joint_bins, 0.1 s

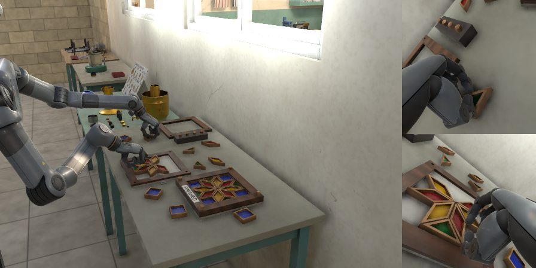R joints 18 21 -57 104 -18 -77 73, 526 -17 868, 19 -1 -98, 98 -10 19, 4, tips 17 32 108, 25 60 109, 6 44 72, -13 40 64. L joints 38 42 -33 61 58 -53 -8, 685 358 830, -11 4 -99, -95 30 12, 0, tips 17 -37 107, 24 -53 109, 6 -43 74, -13 -40 66. Torso joints 710. Base. Camera 242 -1384 1547, 36 86 -37, 92 -39 -2

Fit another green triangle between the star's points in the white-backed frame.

126 151 135 136 148 153 111 9 128 128 128 128 128 128 128 128 128 128 128 128 128 128 128 128 128 128 127 0 128 128 129 128 128 128 128 128 128 128 128 128 129 128 128 128
